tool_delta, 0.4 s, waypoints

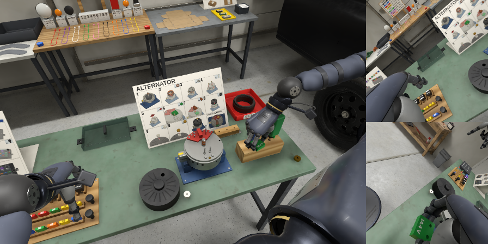R 245 619 484, 0 100 0, -84 0 -54, 35, tips 15 21 124, 24 70 125, 7 70 125, -10 43 56, -22 42 51. L -282 482 238, 0 100 0, 28 0 -96, 96, tips 15 12 123, 24 -106 124, 6 -106 125, -10 -40 66, -22 -39 59. Base. Camera 804, -3 71 70, 100 4 0

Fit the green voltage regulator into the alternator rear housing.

R425639463500499528485t502522495i499489498m499490496r500500500l500500500 L500500500500500500500t500499500i500500500m500499500r500500499l501501499 B500500500
